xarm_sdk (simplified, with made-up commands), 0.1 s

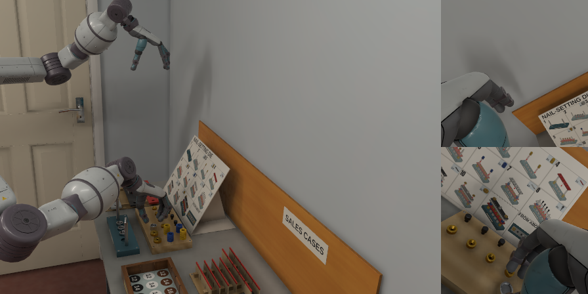R 691 -223 79, 3 0 -100, 100 0 3, 32, tips 21 32 153, 34 84 154, 9 84 154. L 800 131 587, 0 0 -100, -100 0 0, 119, tips 22 14 152, 30 -130 154, 6 -130 154. Base. Camera 236 -1608 888, 44 83 -34, 89 -45 5
right.set_servo_cartesian([691.5, -223.2, 79.5, 178.0, 0.2, 90.1])
right.set_gripper_position(226)
right.move_thumb(21.3, 31.8, 153.0)
right.move_index(33.9, 83.6, 154.5)
right.move_middle(9.4, 84.1, 154.1)
left.set_servo_cartesian([800.3, 131.2, 587.2, -179.9, -0.1, -90.1])
left.set_gripper_position(850)
left.move_thumb(21.6, 13.6, 151.9)
left.move_index(29.9, -129.6, 153.6)
left.move_middle(5.8, -130.1, 154.5)
base.move(0.0, 0.0, 0.0)

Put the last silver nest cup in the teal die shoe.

right.set_servo_cartesian([691.9, -223.0, 72.0, 178.0, 0.2, 89.6])
right.set_gripper_position(228)
right.move_thumb(21.1, 31.1, 153.0)
right.move_middle(9.4, 83.6, 154.7)
left.set_servo_cartesian([800.3, 131.2, 587.1, -179.9, -0.1, -90.1])
base.move(-0.1, 0.0, 0.0)
